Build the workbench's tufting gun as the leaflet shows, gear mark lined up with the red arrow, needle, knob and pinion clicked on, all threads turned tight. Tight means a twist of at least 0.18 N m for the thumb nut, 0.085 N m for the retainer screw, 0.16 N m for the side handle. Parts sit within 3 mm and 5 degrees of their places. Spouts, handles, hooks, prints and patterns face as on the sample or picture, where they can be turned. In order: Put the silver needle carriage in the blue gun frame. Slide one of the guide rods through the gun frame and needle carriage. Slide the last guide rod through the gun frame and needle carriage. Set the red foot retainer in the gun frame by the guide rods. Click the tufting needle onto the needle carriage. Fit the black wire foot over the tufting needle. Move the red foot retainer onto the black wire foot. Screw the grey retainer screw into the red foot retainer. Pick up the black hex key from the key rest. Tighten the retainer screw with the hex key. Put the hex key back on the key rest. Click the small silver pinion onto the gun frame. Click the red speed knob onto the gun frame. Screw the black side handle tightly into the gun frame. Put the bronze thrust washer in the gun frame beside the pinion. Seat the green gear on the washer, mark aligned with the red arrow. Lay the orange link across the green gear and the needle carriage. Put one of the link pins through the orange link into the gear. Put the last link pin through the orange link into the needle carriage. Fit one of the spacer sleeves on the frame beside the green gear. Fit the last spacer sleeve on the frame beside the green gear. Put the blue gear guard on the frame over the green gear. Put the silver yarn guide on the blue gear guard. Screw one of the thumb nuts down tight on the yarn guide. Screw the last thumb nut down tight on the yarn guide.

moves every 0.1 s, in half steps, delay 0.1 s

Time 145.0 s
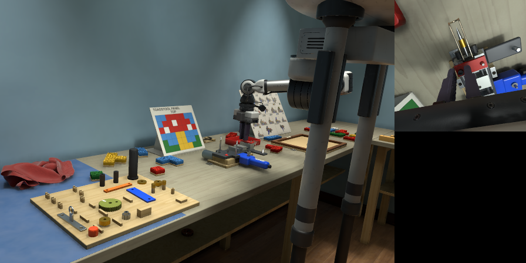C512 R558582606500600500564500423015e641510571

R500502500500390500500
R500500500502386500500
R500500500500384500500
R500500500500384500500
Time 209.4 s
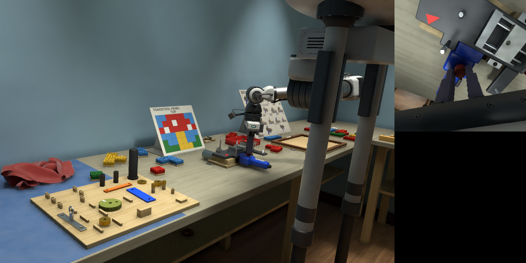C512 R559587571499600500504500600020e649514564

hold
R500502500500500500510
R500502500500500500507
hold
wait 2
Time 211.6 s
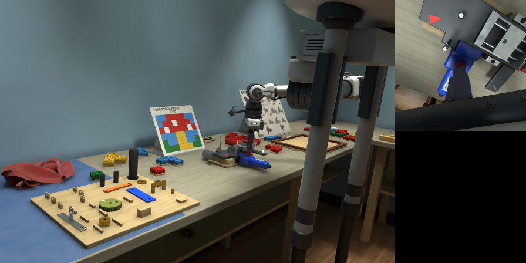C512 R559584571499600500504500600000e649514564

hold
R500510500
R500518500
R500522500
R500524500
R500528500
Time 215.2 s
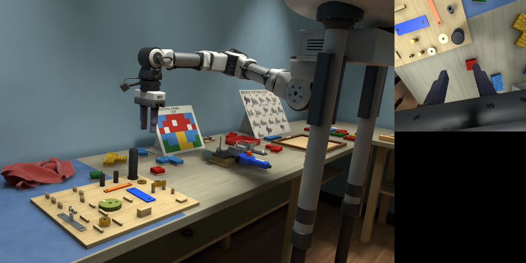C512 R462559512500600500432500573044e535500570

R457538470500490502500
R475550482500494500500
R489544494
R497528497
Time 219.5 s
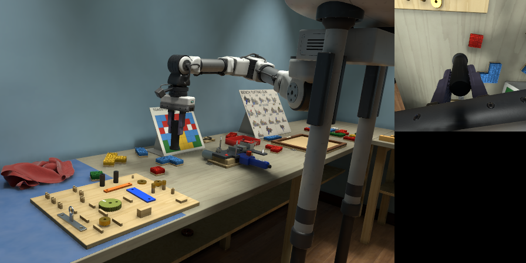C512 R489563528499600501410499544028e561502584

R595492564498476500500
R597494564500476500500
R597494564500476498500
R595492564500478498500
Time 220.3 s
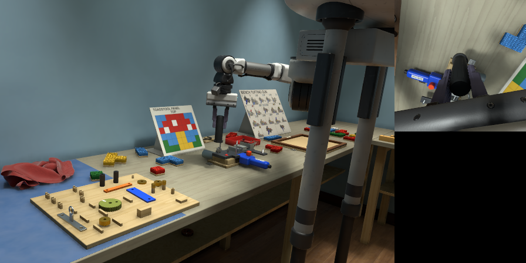C512 R528560554499600500401499512028e614508584

R595492564500476498500
R595492564500476498500
R594492565500478498500e599486431
R594492565500478500500e592482426
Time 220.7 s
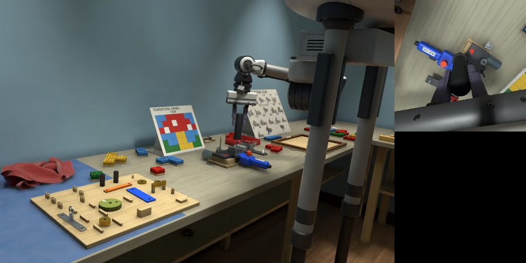C512 R548558567499600500400499495028e637513573

R595494564500476500500e577494429
R589496560500476500500e568500433
R578508554500480498500e552484442
R562524542500484498500e538494455
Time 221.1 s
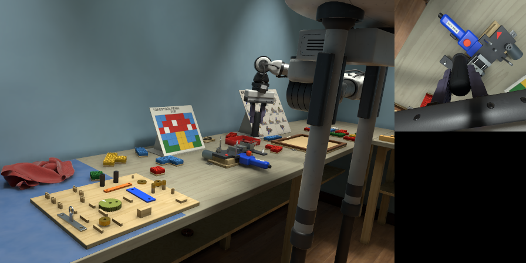C512 R567557580499600500402499479028e654512558

R541542527500490500500e522516472
R523552517500494500500
R509546506
R502530500
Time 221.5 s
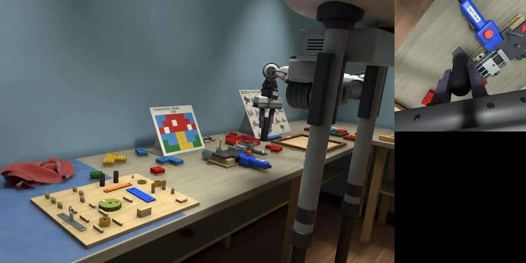C512 R577565587500600499404500471028e660513552

hold
R500504500
hold
hold
R498510500
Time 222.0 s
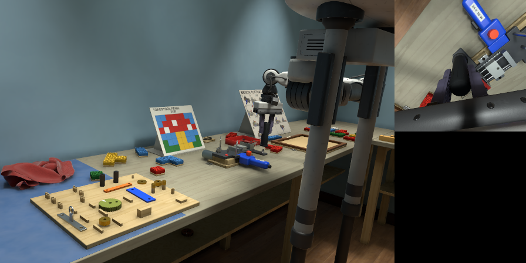C512 R577569587500600500405500470028e660515551

R498520500
R498526500
R500524500
R500522500
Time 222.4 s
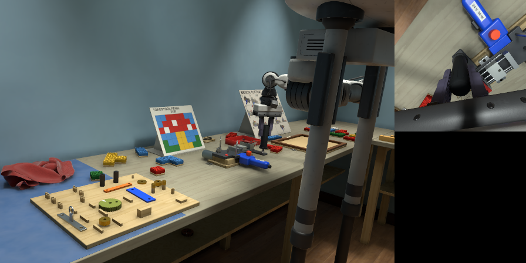C512 R577572587500600500405500470028e660517552

R500516500
R500510500
hold
hold
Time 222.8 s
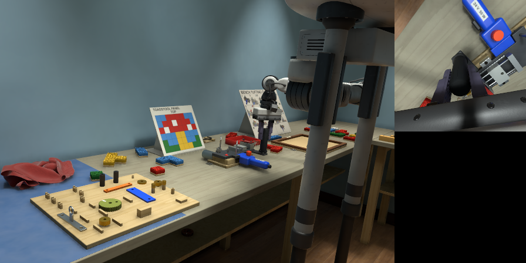C512 R577575587500600500405500470028e660518551

R500504500500546500500
R500504500500592500500
R500504500500618500500e498502500
R500504500500620500500
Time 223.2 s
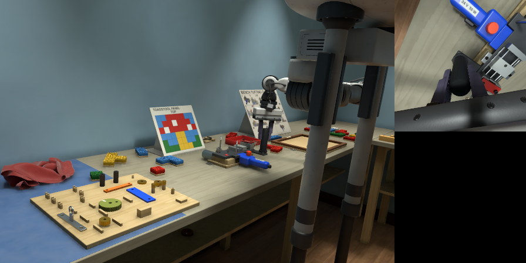C512 R577575587500600500400500500028e660518551

R500504500500620498500
R498504500500620498500e495504503
R498504500500620498500
R498504502500620498500
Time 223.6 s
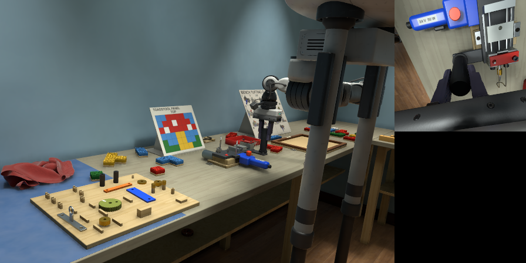C512 R577575587499600500433500574028e661518551

R500504502498620498500
R500502502498620498500e497498505
R498502502498622498500
R498502502498622498500
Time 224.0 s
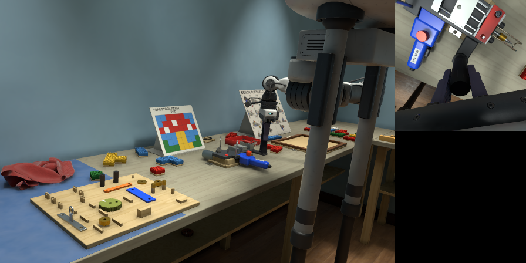C512 R577575587499600500509500600028e661518551

R498502502498620500500e497500505
R498502502498620500500
R498502502498620500500
R498502502498620500500e497502505
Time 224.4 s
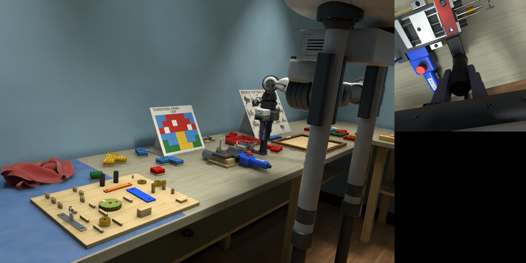C512 R577576587500600501580500560028e661518551

R498502502498620500500
R500502502498622500500
R500502502498622500500e497502503
R500502502498620500500
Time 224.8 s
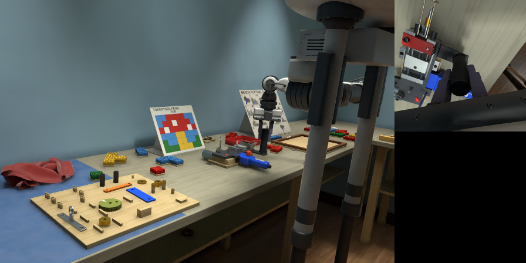C512 R577576587500600501598500480028e661517551

R500502502498620500500
R500502502498620500500
R500502502498620500500e502504500
R500502502498612500510
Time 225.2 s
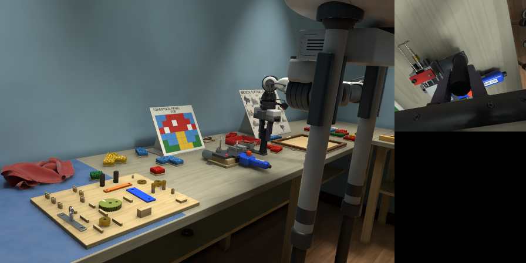C512 R577576587500600500551500414028e660517551

R500502502498574500507
hold
hold
hold
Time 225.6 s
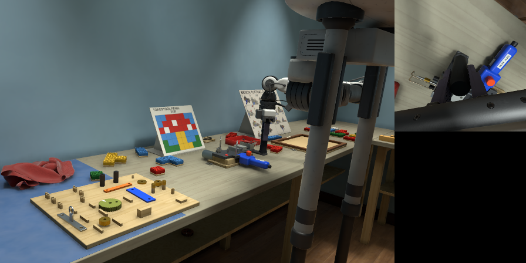C512 R577576587500600500500500400029e660517551

R500500500500500502500
R500500498500494500500
R500500500500456500500
R500500500500412500500
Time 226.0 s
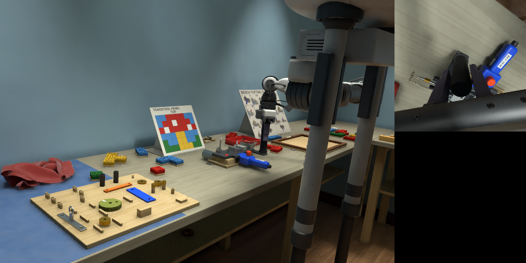C512 R577576587500600500501500400035e660517551

R500500500500390502500
R500500500500386500500
R500500500500384500500e500508502
R500500500500384500500
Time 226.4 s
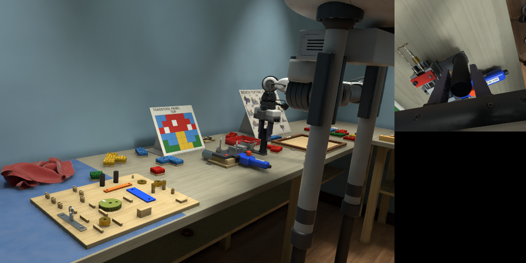C512 R577576587500600500564500423035e660517551

R500500500500384502500
R500500500500384502500
R500500500500384502500
R500500500502384500500
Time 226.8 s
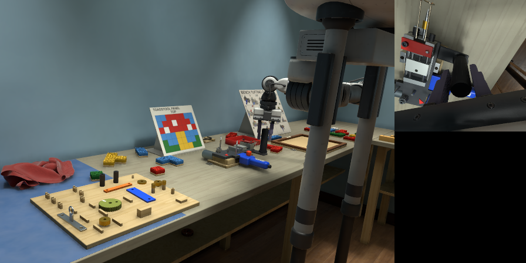C512 R577576587500600500600500494035e660518551

R500500500502386500500
R500500500500386500500
R500500500500384500500
R500500500500384500500e502506500
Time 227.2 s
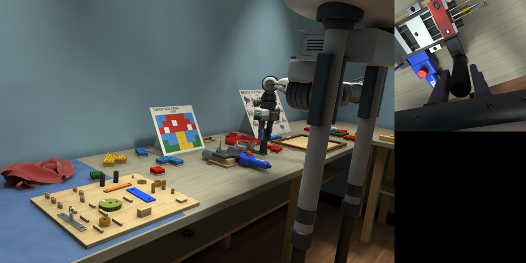C512 R577576587500600500573500568035e660517551

R500500500500384502500
R500500500500384502500
R500500500500386500500
R500500500500386500500
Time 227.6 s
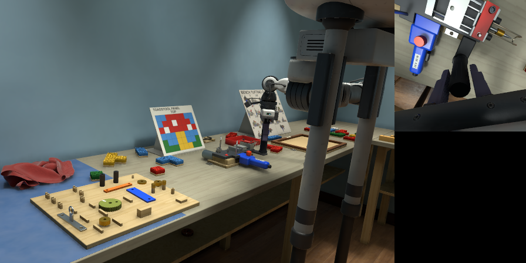C512 R577576587499600500500500600035e660518551

R500500500500384500500
R500500500500384500500
R500500500500384500500e502504500
R500500500500384500500
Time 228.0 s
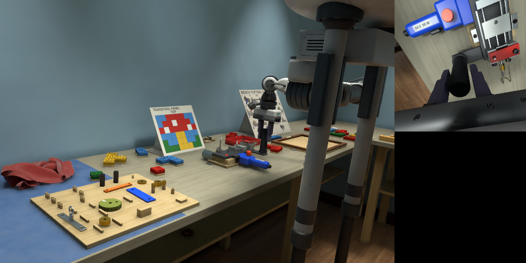C512 R577576587500600500428500569035e660518551

R500500500500384502500
R500500500500386500500
R500500500500386500500
R500500500500384500500
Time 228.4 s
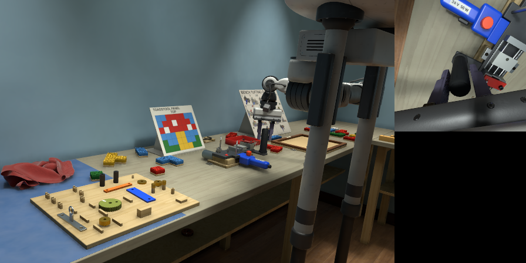C512 R577576587500600500400500495035e660518551

R500500500500384500500e502504500
R500500500500392500500
R500500500500430500500
R500500500500472500500
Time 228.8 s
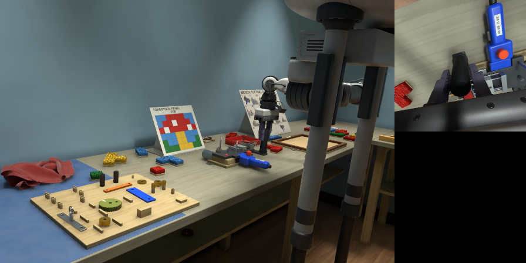C512 R577576587500600500434500425035e660518551

hold
R500500500500500500465
hold
hold
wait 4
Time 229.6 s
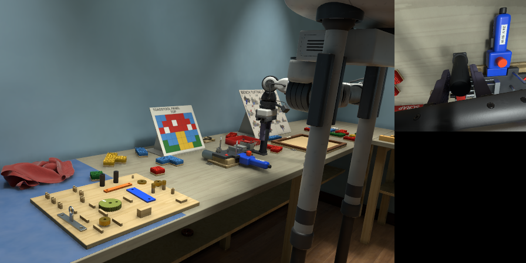C512 R577576587500600500444500417035e660518551

hold
hold
hold
R500500500500544500500
R500500500500588500500e502502500
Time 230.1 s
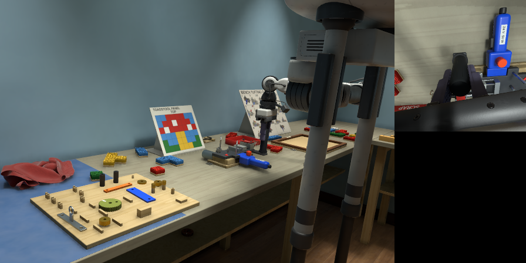C512 R577576587500600500444500417028e660518551

R500500500500610500500
R500500500500610500500
R500500500500612500500e502500500
R500500500500612500500
